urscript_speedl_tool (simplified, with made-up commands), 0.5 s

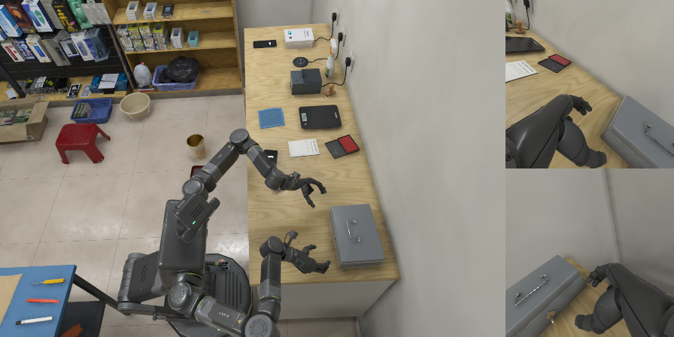R 198 1291 490, 65 59 48, 55 7 -83, 63, tips 15 8 125, 24 87 126, 6 85 126, -10 40 65, -22 40 58. L 216 1277 744, 60 59 -54, -57 -15 -80, 80, tips 15 1 124, 24 -94 126, 6 -95 125, -10 -40 66, -22 -39 60. Base. Camera 2275, -4 81 58, 100 5 0

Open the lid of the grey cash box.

right: speedl(in_tool([0.034, 0.105, 0.052, 0.19, -0.02, 0.02]), a=5)
right: rq_move(45)
right: set_thumb([0.000, 0.000, 0.000])
right: set_index([0.000, 0.000, 0.000])
right: set_middle([0.000, 0.002, 0.000])
right: set_ring([0.000, -0.001, 0.002])
right: set_little([0.001, -0.002, 0.003])
left: speedl(in_tool([0.017, -0.008, 0.085, 0.00, 0.00, 0.00]), a=5)
left: rq_move(43)
left: set_thumb([0.000, 0.000, 0.000])
left: set_index([0.000, 0.000, 0.000])
left: set_middle([0.000, 0.000, 0.000])
left: set_ring([0.000, 0.000, 0.000])
left: set_little([0.000, 0.000, 0.000])
set_base([0.000, 0.000, 0.000])
